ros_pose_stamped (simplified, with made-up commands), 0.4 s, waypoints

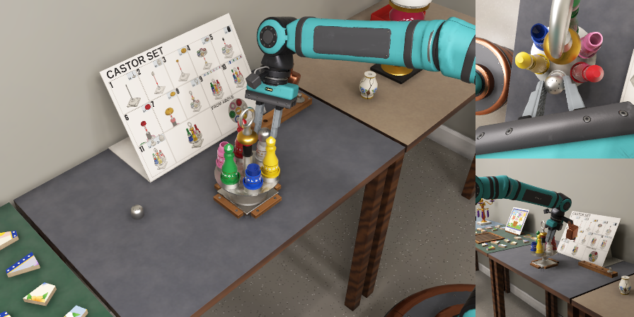R 570 330 167, -24 28 -93, 77 64 0, 30. Camera -358 830 1009, 68 -31 -66, -43 -90 -2
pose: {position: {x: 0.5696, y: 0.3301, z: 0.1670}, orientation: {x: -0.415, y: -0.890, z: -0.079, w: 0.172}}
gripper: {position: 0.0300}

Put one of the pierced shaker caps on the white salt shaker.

pose: {position: {x: 0.5696, y: 0.3307, z: 0.1529}, orientation: {x: -0.415, y: -0.890, z: -0.079, w: 0.172}}
gripper: {position: 0.0014}
